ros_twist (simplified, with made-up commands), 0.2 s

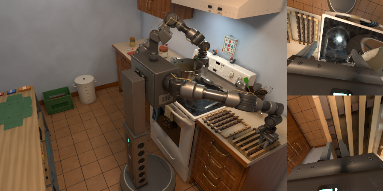R 520 -632 978, 0 0 -100, 2 100 0, 27. L 457 -30 1271, 0 0 -100, 0 100 0, 110. Base. Camera -607 -1103 2000, 39 74 -55, 88 -47 -1

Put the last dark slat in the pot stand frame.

right_twist: {linear: {x: 0.004, y: -0.004, z: -0.070}, angular: {x: 0.01, y: 0.03, z: -0.02}}
right_gripper: {position: 0.000}
left_twist: {linear: {x: 0.000, y: 0.000, z: 0.000}, angular: {x: 0.00, y: 0.00, z: 0.00}}
left_gripper: {position: 0.110}
cmd_vel: {linear: {x: 0.000, y: 0.000}, angular: {z: 0.00}}
